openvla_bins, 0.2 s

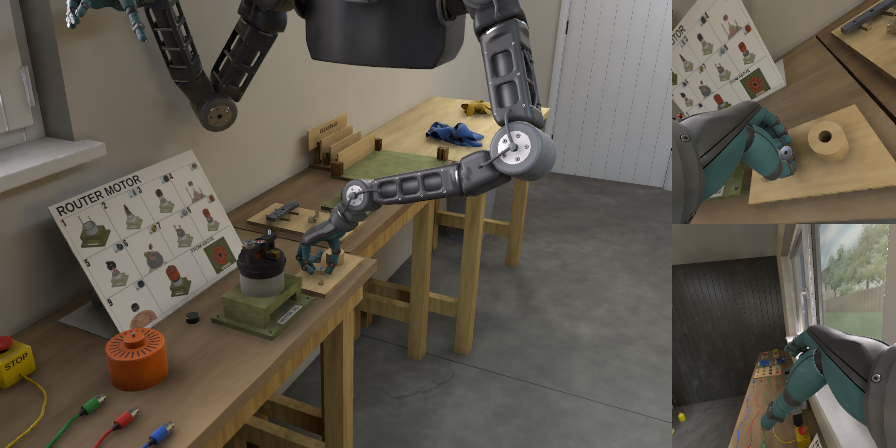R -405 -358 1134, 23 87 -44, -74 -14 -65, 96, tips 15 -12 123, 21 106 124, 4 106 125, -13 107 122. L -36 103 1468, 1 92 40, 98 8 -21, 27, tips 15 -26 124, 24 -68 126, 6 -67 125, -10 -41 66. Base. Camera 1548, -1 -92 -40

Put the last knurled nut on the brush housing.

128 128 128 128 128 128 255 128 128 128 128 128 128 128 128 128 128 128 128 128 128 128 128 128 128 51 128 126 128 128 131 128 128 131 128 128 128 128 128 128 128
